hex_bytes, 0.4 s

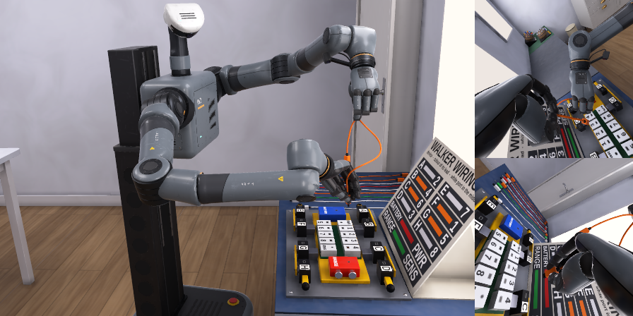R 257 448 1049, 49 87 5, 41 -28 87, 0, tips 13 41 121, 25 59 126, 6 54 125, -13 48 121. L 300 265 1119, 0 100 0, 6 0 100, 0, tips 17 -39 108, 24 -50 109, 6 -45 64, -14 -42 56. Base. Camera 623, -1 30 95, 100 5 0

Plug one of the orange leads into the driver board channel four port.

8FC632ADD7D6841890FFF8008008008008008008008008008008008007FC743B91800800800FFF800800800800800800800800800800800800800800800
